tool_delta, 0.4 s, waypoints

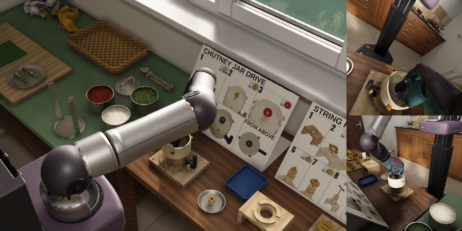R 5 1187 1079, 0 100 0, -87 0 -49, 13, tips 16 27 124, 15 67 125, 7 43 67, -10 40 60, -21 39 54. Base. Camera 1313, 0 71 71, 100 0 0

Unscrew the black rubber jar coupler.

R500501500500500384487t501518494i503481494m500500497r500501497l500501498 B500500500
